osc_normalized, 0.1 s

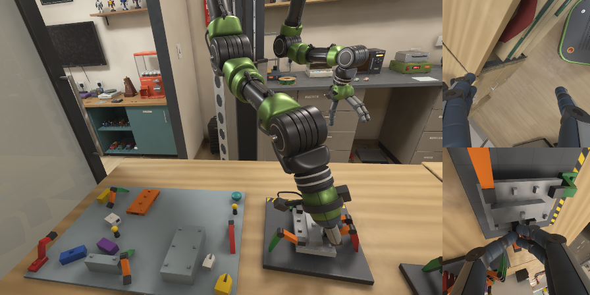R 650 -238 930, 2 46 -89, -82 51 25, 0, tips 0 -7 143, 12 9 145, -12 6 144. L 327 221 949, 42 0 -91, -91 0 -42, 126, tips 0 75 145, 12 -74 147, -12 -74 147. Base. Camera 841 -559 1312, -80 35 -48, 44 89 -8

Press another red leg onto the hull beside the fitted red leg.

[-0.004, -0.006, 0.042, 0.000, 0.000, 0.000, 1.00, 0.000, -0.006, 0.000, 0.000, 0.000, 0.000, 0.000, 0.000, 0.000, 0.002, -0.001, -0.001, 0.000, 0.000, 0.000, -1.00, 0.000, 0.000, 0.000, 0.000, 0.000, 0.000, 0.000, 0.000, 0.000, 0.000, 0.001, 0.001]
